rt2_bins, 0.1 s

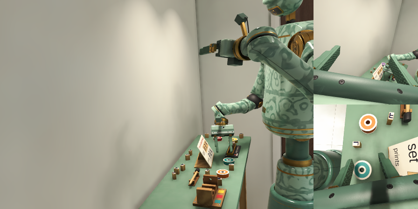R 333 -9 81, -1 54 -84, 100 3 0, 56. L 362 366 549, 48 -88 -7, -87 -45 -20, 110. Base. Camera 425 1292 553, 17 -97 -17, -98 -15 -9

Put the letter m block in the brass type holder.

0 128 128 128 128 128 128 126 128 128 128 128 128 128 0 129 133 128
